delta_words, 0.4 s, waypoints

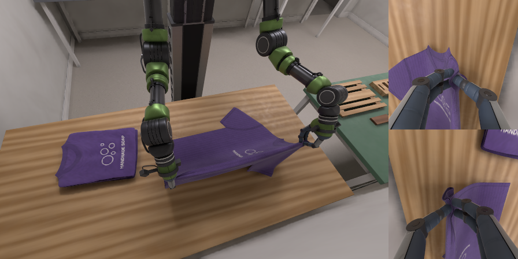R -45 662 198, 0 100 0, -39 0 92, 0, tips 0 -11 145, 12 5 146, -12 7 146. L 552 663 376, 0 100 0, 18 0 -98, 0, tips 0 7 145, 12 -7 146, -12 -7 146. Base. Camera 1663, 6 84 53, 100 -8 0

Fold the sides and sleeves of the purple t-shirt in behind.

R left 1 up 35 away 1t500530481i500477486m500475486 L up 35 away 1 open 1t500470481i500525486m500524487 B500500500
